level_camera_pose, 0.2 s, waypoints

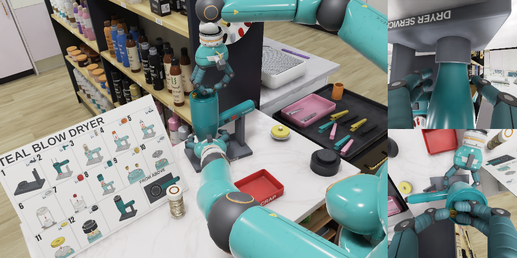R 17 489 821, -1 100 0, -94 -1 -34, 8, tips 0 -13 129, 12 12 130, -12 13 130. L -11 650 814, -9 34 94, -100 -1 -9, 74, tips 0 46 145, 12 -45 146, -12 -46 147. Base. Camera 735, -5 60 80, 100 8 0
R504622455499600500406499466008t500500500i500500500m500500500 L497662453491534594400499491074t500500500i500500500m500500500 B500500500

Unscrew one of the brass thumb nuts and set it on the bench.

R505622456499600501471500404000t500503498i500498499m500497498 L497663453491534594400499491074i500499500
